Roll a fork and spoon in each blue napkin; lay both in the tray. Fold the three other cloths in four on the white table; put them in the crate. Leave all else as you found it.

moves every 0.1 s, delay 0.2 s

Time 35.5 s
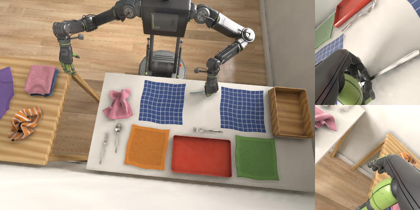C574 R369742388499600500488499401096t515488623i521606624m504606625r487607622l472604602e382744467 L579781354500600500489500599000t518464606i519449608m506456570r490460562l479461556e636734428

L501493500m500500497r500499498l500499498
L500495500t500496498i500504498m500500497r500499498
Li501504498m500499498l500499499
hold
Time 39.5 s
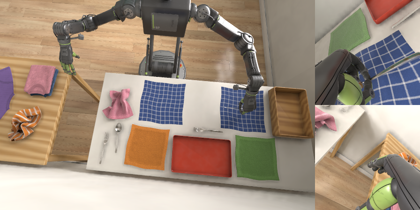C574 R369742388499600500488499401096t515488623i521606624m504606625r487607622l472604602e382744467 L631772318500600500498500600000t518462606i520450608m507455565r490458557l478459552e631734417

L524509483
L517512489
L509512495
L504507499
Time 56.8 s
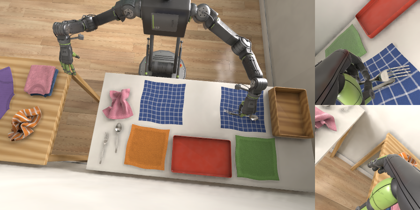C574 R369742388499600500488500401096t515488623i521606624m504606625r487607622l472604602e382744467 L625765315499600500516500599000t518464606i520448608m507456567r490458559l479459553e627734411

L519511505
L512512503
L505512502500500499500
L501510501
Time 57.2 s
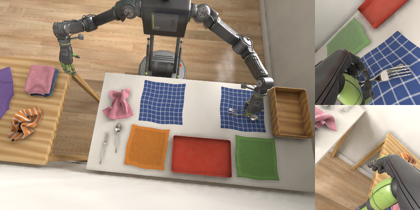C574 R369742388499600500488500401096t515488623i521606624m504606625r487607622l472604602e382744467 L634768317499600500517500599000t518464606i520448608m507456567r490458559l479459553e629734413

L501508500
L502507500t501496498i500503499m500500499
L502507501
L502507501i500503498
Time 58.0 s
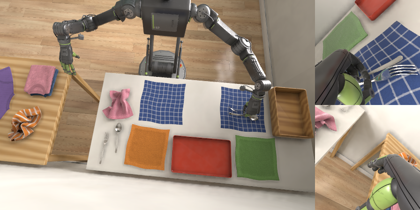C574 R369742388499600500488500401096t515488623i521606624m504606625r487607622l472604602e382744467 L636777316500600500517500599000t518461605i519448609m507456566r490458559l479459553e628736413

L502507501
Lt500498500
L500500500i500504498
Lt500498500m500500499r500499499l500500499
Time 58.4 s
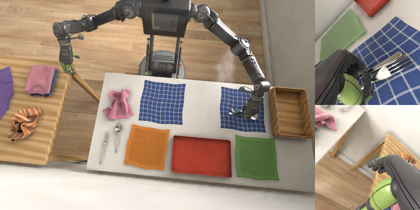C574 R369742388499600500488500401096t515488623i521606624m504606625r487607622l472604602e382744467 L637780316500600500517500599000t518460605i520449608m507456566r490458559l479459553e627737413

hold
Lt500497499
Lr500500499
hold
L500493501t500501500i500499498m500500501r500500501l500500501
L500484501t499507500i498488500m500500502l501501504
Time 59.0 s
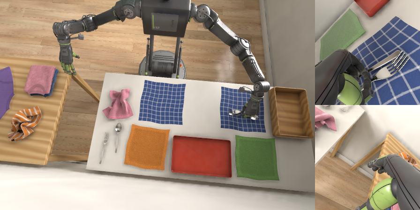C574 R369742388499600500488500401096t515488623i521606624m504606625r487607622l472604602e382744467 L637780316500600500517500599000t518460605i519450608m507456565r490458557l478459552e627738413

L498472502t499518501i498482500m500501507r500502506l500501503
L495464505t499518501i498481500m500500505r500501504l501501506
L488464511500499500500t499512501i498487500m499500506
L479472518t499505500i499493500r500500502l501501503
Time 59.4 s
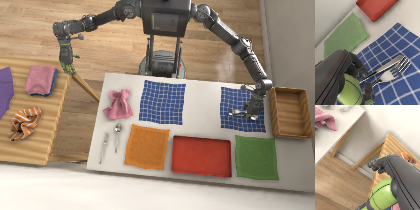C574 R369742388499600500488500401096t515488623i521606624m504606625r487607622l472604602e382744467 L636772317500600500517500599011t517472606i518436608m507457569r490459561l478460555e628736413

L473479523500499500500t500502500m500500503r500500502l500500501
L470483526500498501500r500500502
L468486527r500500502
L468487526500499501500
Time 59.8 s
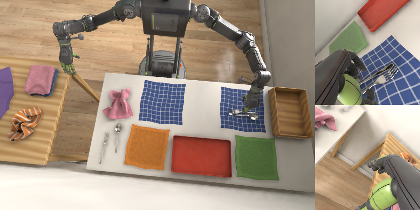C574 R369742388499600500488500401096t515488623i521606624m504606625r487607622l472604602e382744467 L627761325501600499515500599024t516480606i516426608m506457574r490459564l479461559e633732420

L468487526r500501501
L469487526500499501500
L473488522
L480491516501499500500
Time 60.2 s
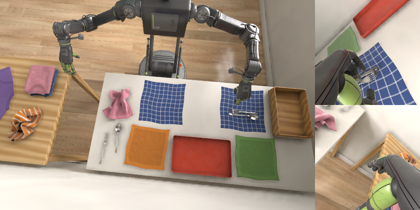C574 R369742388499600500488500401096t515488623i521606624m504606625r487607622l472604602e382744467 L614756336500600499513501599024t517480606i516426608m506456574r490460566l479461559e639726430

L489495509
L496498504
L500499501500500501500
hold
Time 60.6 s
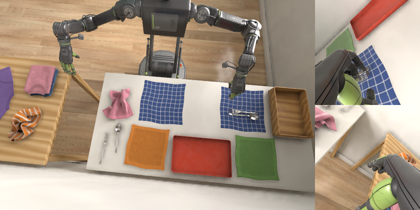C574 R369742388499600500488499401096t515488623i521606624m504606625r487607622l472604602e382744467 L607753343501600500512500599024t517480606i516426608m506456574r490460566l479461559e641722434

hold
L500499500 B504499500
B513497500
B525495500
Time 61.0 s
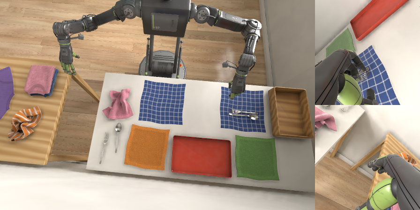C574 R369742388499600500488499401096t515488623i521606624m504606625r487607622l472604602e382744467 L607753343500600500512500599024t517480606i516426608m506456574r490460566l479461559e641722434

B536493500
B546491500
B554490500
B559489500
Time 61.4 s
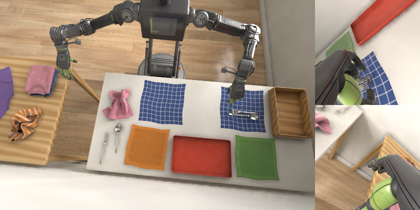C574 R365742374499600499488499401096t515488623i521606624m504606625r487607622l472604602e378744452 L602753329500600500512500599024t517480606i516426608m506456574r490460566l479461559e636723419

B561488500
B560488500
B559489500
B554490500
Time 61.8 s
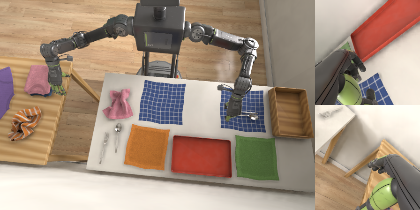C574 R357742352499600500488499401096t515488623i521606624m504606625r487607622l472604602e372744434 L595753306500600500512500599024t517480606i516426608m506456574r490460566l479461559e630722401

B547491500
B538493500
B528495500
B516497500
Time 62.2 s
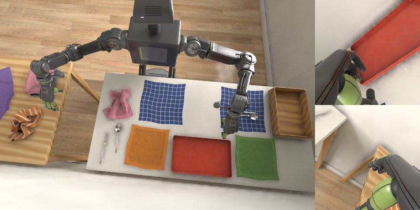C574 R350743329500600500488500401096t515488623i521606624m504606625r487607622l472604602e364744411 L588753284500600500512500599024t517480606i516426608m506456574r490460566l479461559e623722378

hold
hold
hold
hold
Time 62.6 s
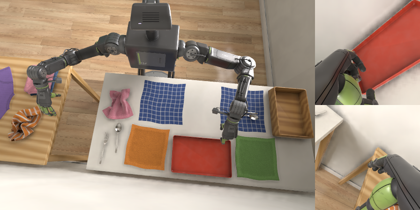C574 R348743324500600500488500401096t515488623i521606624m504606625r487607622l472604602e362744403 L586753279500600500512500599024t517480606i516426608m506456574r490460566l479461559e621721371

hold
hold
hold
hold
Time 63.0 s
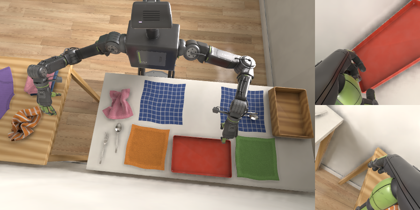C574 R349742324499600500488500401096t515488623i521606624m504606625r487607622l472604602e362744403 L586753279500600500512500599024t517480606i516426608m506456574r490460566l479461559e620722371

hold
Ri499500500m500496500
Ri497500500m500476497r500484501l500495502
Ri496500500m501450480r500456492l502471507
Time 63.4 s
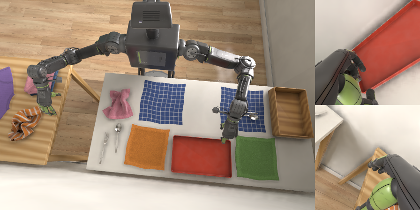C574 R349742325499600500488499401096t515488623i521606624m504606625r487607622l472604602e362744403 L586753279500600500512500599024t517480606i516426608m506456574r490460566l479461559e620722371

Ri495500500m502446456r502438465l506442491
Rm502467457r503453448l507442463
Rm501488474r502480458l505468455
Rr501497481l501493468
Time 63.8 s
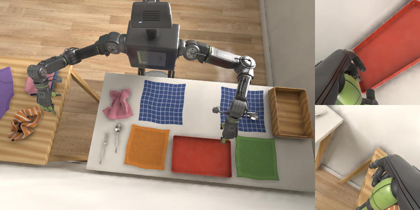C574 R349742325499600500488499401074t515488623i516605624m505549593r489549600l475556603e362744403 L586753279500600500512500599024t517480606i516426608m506456574r490460566l479461559e620722371

Rm500499495l500502488
Rr500500498l500501496
Rr500501496l500500498
hold
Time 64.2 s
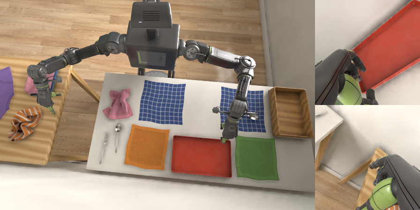C574 R349742325499600500488499401072t515488623i515605624m506544575r490539569l479539561e362744403 L586753279500600500512500599024t517480606i516426608m506456574r490460566l479461559e620722371

Rr500500498
Rt500503501i500494501
R506500497500497500500t500512501i500483498
R513501494500493500500i500484497
R522502490500488500500t500511500i500485488
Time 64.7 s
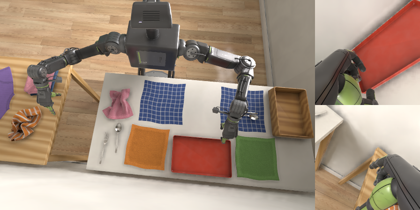C574 R349742324499600500488499401068t515489624i515601625m506544574r490540566l478539560e362744403 L586753279500600500512500599024t517480606i516426608m506456574r490460566l479461559e620722371

R529504486500485500500t500509496i501487485
R534504484500483500500t500511489i501489488
R534504483500482499500t500512483i501490494
R534504483500482499500t500510486i501491499
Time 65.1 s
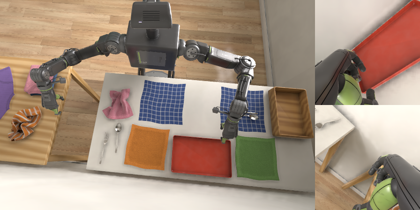C574 R357744320499600500504500400044t515503624i515580613m506544574r490540566l478539560e362743401 L586753279500600500512500599024t517480606i516426608m506456574r490460566l479461559e620722371

R534505484499482499500t501511492i501495500
R534504484499482499500t502511498i501495500
R534504484499482500500t501510500i500498500
R533504484500482500500t500500499i501496498m500500499r500500499l500501499
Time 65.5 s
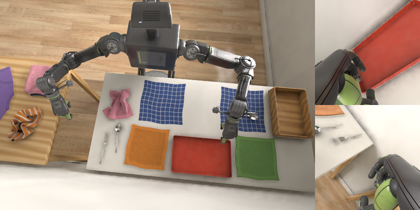C574 R372746313500600500530500405023t516518607i517569608m506544574r490540566l478539560e362743394 L586753279500600500512500599024t517480606i516426608m506456574r490460566l479461559e620722371

R533505484500482499500t499496500i500498500m500499500r500501500
R533504484500482499500t500501500l501500500
R533504485500483500500t501503500i500499501m500500501r500500501
R533504485499483500500t501505499
